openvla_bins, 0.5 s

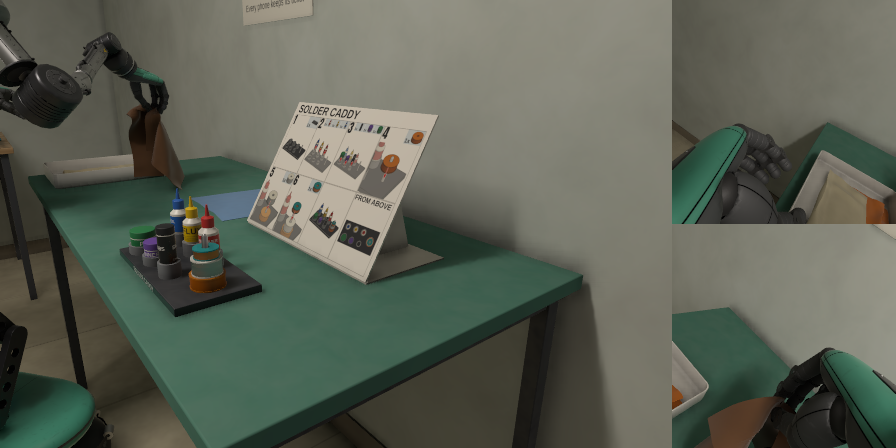R -534 -330 1386, 3 85 52, 52 -46 72, 0, tips 17 44 122, 22 58 125, 4 60 125, -13 55 122, -28 56 109. L -986 -361 1517, 82 55 14, -9 38 -92, 40, tips 15 -20 124, 21 -74 125, 4 -75 125, -12 -75 122, -28 -76 109. Base. Camera 334, 0 -95 -30

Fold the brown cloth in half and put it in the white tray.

106 99 114 140 95 116 0 128 128 128 128 128 128 128 128 128 128 128 128 128 128 128 128 128 128 128 128 128 106 128 128 128 128 128 128 128 128 128 128 128 128 128 128 128 128 128 128
